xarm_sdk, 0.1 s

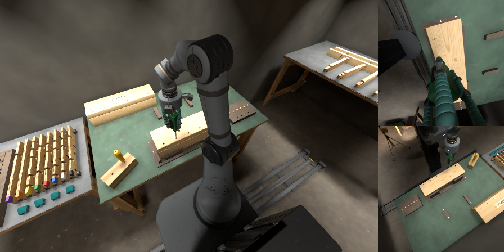R 474 -34 269, -1 0 -100, 88 47 -1, 49. Base. Camera 5 132 866, 55 -30 -78, -48 -88 0
arm.set_servo_cartesian([473.7, -34.1, 268.8, -179.5, -0.3, 118.1])
arm.set_gripper_position(326)
base.move(0.0, 0.0, 0.0)

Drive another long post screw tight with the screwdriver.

arm.set_servo_cartesian([473.7, -34.2, 262.7, -179.8, -0.5, 118.1])
arm.set_gripper_position(265)
base.move(0.0, -0.1, 0.0)
